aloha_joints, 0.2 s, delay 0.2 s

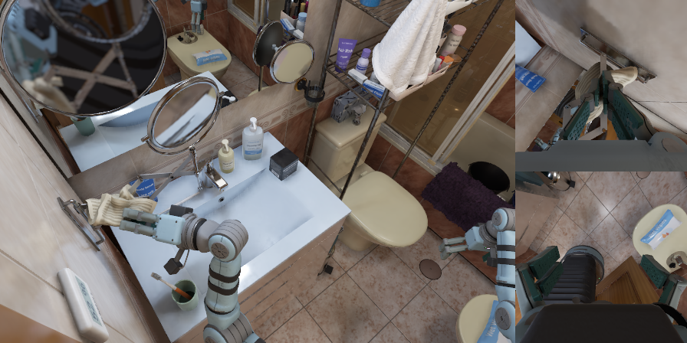R joints 70 0 45 0 -115 0, 553 -212 887, 0 0 -100, 0 -100 0, 120. L joints 62 58 93 -17 -100 -33, 349 695 1223, 17 96 -24, -46 29 84, 4. Torso joints 249. Camera 51 398 1835, 61 7 -79, 14 -99 3
[1.087, 1.013, 1.617, -0.293, -1.749, -0.579, 0.03, 1.215, -0.001, 0.792, 0.000, -2.008, 0.001, 1.00, 0.249]

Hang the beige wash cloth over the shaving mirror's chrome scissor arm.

[1.016, 1.043, 1.631, -0.254, -1.744, -0.506, 0.32, 1.215, 0.000, 0.792, 0.000, -2.007, 0.001, 1.00, 0.249]
